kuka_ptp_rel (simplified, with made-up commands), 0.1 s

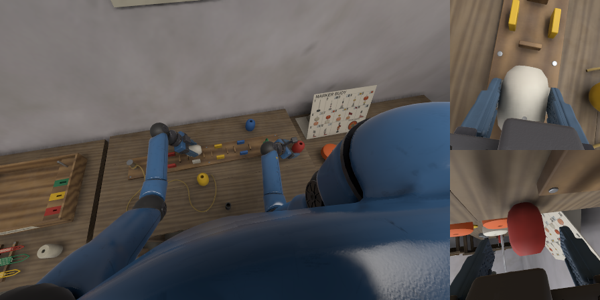R joints 24 -5 93 -52 -66 -106, 388 -528 70, 7 -82 -58, 100 8 0, 82. L joints -15 26 68 31 -91 -83, 557 -29 98, -8 -51 -86, -99 17 -1, 57. Torso joints 747. Base. Camera 92 -24 855, 46 -18 -87, -36 -93 0

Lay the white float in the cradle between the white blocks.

R: PTP_REL {A1 1.27, A2 0.77, A3 -1.79, A4 -0.09, A5 1.63, A6 0.03}
L: PTP_REL {A1 0.02, A2 0.10, A3 -1.72, A4 0.23, A5 1.37, A6 -0.88}
L: GRIP(51.3)
